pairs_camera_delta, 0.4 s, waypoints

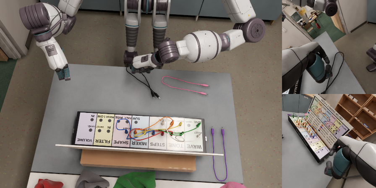R -322 -93 1032, -3 44 90, 39 84 -39, 12, tips 24 35 133, 26 81 135, 9 54 93. L 1 -118 1303, -3 43 90, 100 6 0, 0, tips 24 -46 133, 27 -72 136, 9 -54 93. Base. Camera 1194, 3 -43 -90

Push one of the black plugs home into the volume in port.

R: position x=+0 y=+0 z=+0 grip=+1 thumb thumb_x=+0 thumb_y=+0 thumb_z=+0 middle middle_x=+0 middle_y=+0 middle_z=+0 | L: position x=+14 y=+21 z=-10 rotation rx=-0.5 ry=+10.9 rz=+22.2 grip=+1 thumb thumb_x=+0 thumb_y=+0 thumb_z=+1 index index_x=+0 index_y=+0 index_z=+0 middle middle_x=+0 middle_y=+0 middle_z=+0 | base forward=+0 left=+0 turn_left=+0.0
